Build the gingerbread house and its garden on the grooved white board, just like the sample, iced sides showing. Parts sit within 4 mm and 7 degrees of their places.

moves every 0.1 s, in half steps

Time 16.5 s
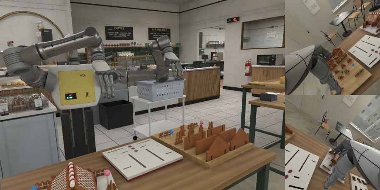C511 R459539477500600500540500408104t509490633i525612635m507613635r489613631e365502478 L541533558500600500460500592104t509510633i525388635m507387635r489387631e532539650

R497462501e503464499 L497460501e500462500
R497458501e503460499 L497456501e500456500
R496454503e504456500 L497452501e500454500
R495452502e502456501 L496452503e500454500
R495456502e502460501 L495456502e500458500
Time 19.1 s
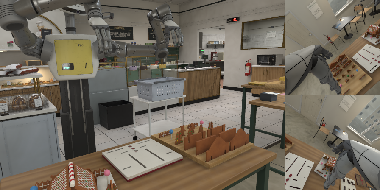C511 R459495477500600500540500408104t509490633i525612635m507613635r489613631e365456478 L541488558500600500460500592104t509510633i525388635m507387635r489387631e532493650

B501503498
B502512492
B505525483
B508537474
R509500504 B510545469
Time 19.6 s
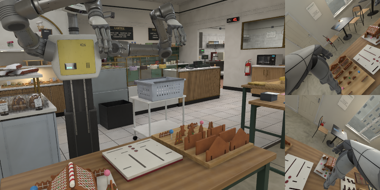C511 R461495475500600500535500406104t509490633i525612635m507613635r489613631e368456481 L546488552500600500464500593104t509510633i525388635m507387635r489387631e543493645

B511548466
B511548467
B510544470
B508535475
B505523483
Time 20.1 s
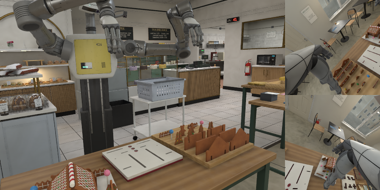C511 R471495470499600500524500403104t509490633i525612635m507613635r489613631e377456487 L565489538499600500475499597104t509510633i525388635m507387635r489387631e570493630

B502510492
hold
hold
hold
hold
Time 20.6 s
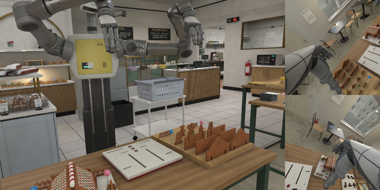C511 R469495470500600500523500403104t509490633i525612635m507613635r489613631e377456487 L564488536500600500477500597104t509510633i525388635m507387635r489387631e573493628

hold
Lm500501500
Li498500500m499513501r500507501
R490496502 Li495500500m498546486r499535497
Li493500500m499557464r499564471
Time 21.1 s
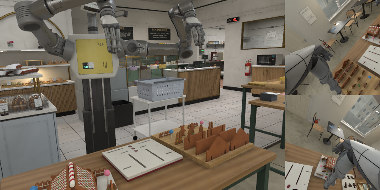C511 R471495470500600500523500403104t509490633i525612635m507613635r489613631e378456487 L565488536500600500477500597096t509510633i523388635m505408634r488400632e573493628

Li494500500m501545452r500556448
Lm501519465r500529447
Lr501507474
L496498503m501502493r501501493
Lm501500495r501500496
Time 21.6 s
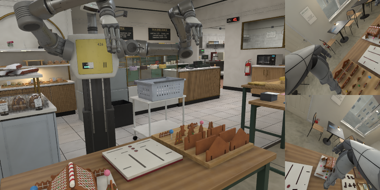C511 R471495470500600500523500403104t509490633i525612635m507613635r489613631e378456487 L565488536500600500477500597074t509510633i517388634m506453584r489457576e573493628

hold
Lm500500498
hold
hold
hold
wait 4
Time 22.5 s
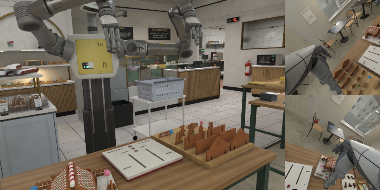C511 R470495470500600500523500403104t509490633i525612635m507613635r489613631e378456487 L565488536500600500477500597074t509510633i517388634m507453580r490457572e573493628

hold
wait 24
R478498499 L496510503t500497501i499504501
R458498496 L498524504t501494501i500509501
R438498491 L497544505500502500500t502491501i500511501
R422498488 L497564505500506500500t502490500i500511500
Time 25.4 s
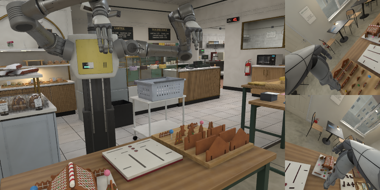C511 R461495468500600500523500403104t509490633i525612635m507613635r489613631e370456486 L566496536500600500478500597060t510502634i516399635m507453580r490457571e572498629

R407498485 L499592506498514499500t502491500i500510500
R398498483 L501612507498522499500t502491500i500510500
R392498480 L502622510498528499500t502491500i500510500
R389498481 L502624510498534499500t502490500i500511500
R389498481 L502624510498536499500t502490500i500511500
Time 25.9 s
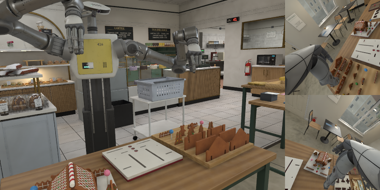C511 R437495463500600500523500403104t509490633i525612635m507613635r489613631e344458488 L567523537500600499499501600039t512489634i516414635m507453580r490457571e565521636

R392500480 L502626510498536499500t502491500i500511500
R394500481 L504626511498536499500t502492500i500505500
R400498482 L505624509496538498500t501493500i500505500
R416498485 L503624508496538500500t501492500e469550505
R436498490 L501624507497536501500t500496499i501509499m500500499r500500499e472546498
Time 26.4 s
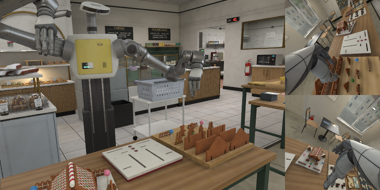C511 R409495457500600500523500403104t509490633i525612635m507613635r489613631e320460497 L568561540498600497536504593019t514475634i517425635m507453580r490457571e555537642

R451498492 L504626506498536499500t500501500i500501500m500499500r500499500e476538489
R462500496 L502624505498536499500t500499500i499500500e482532483
R477500498 L500624504498532499500t500493499i500505499r499500500e482534476
L499620502498528499500t501482496i502517495m500500497r500500497
L499604502498518499500t500500501i500498500m500501500r500501500
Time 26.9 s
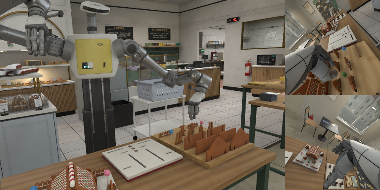C511 R403495456500600500523500403104t509490633i525612635m507613635r489613631e313461501 L568595540496600496561505579003t516464632i518438633m507453578r489456570e549547638

L497586501498510499500r500500501
L497558501m500500502
L497538501501502498500
L497520501
L497510501t500500499
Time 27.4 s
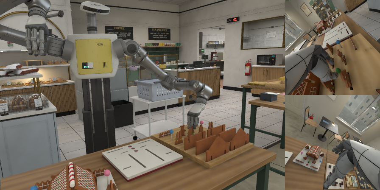C511 R403495456500600500523500403104t509490633i525612635m507613635r489613631e313461501 L568608540496600496564505577017t515472635i517426635m507453580r489456571e546551635

L497504501
hold
hold
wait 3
R494498504 L496494503
hold
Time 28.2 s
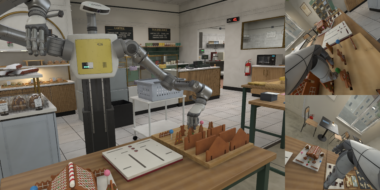C511 R403495456500600500523500403104t509490633i525612635m507613635r489613631e313461501 L568608540497600496564505577017t515472634i517426635m507453580r489456571e546552635

hold
R496498503
hold
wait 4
L496506498
L495516496
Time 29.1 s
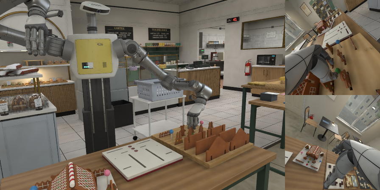C511 R402495456500600500523500403104t509490633i525612635m507613635r489613631e313460501 L568608540497600496564505577017t515472634i517426635m507453580r489456571e546552635

L495522496
L496522498
L497518501
L499512502t500499500
L499506502t501496500i500504500
